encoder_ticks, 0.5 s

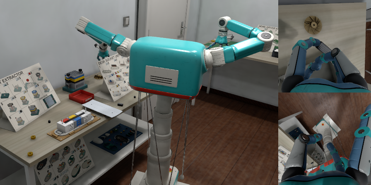R joints 86 77 -55 122 113 -102 -112, 354 -273 359, 0 0 -100, -100 0 0, 19, tips 0 -16 123, 93 0 111, 0 16 123, -96 0 108. L joints 29 112 -58 112 -106 34 53, 386 604 170, 45 19 -87, 81 32 49, 0, tips 0 -18 99, 22 0 124, 0 -19 87, -23 0 124. Torso joints 490. Base. Camera -1626 -364 912, 87 28 -41, 33 -94 4
3032,2925,1420,3434,3331,892,769,19,0,-16,123,93,0,111,0,16,123,-96,0,108,2378,3327,1384,3322,838,2434,2648,0,0,-18,99,22,0,124,0,-19,87,-23,0,124,490,0,0,2048

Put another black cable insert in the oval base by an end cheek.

3031,2925,1420,3434,3331,892,769,19,0,-16,123,96,0,108,0,16,123,-96,0,109,2511,3442,1445,3253,1367,2622,1947,0,0,-22,90,12,0,120,0,-19,91,-13,0,120,490,0,0,2048
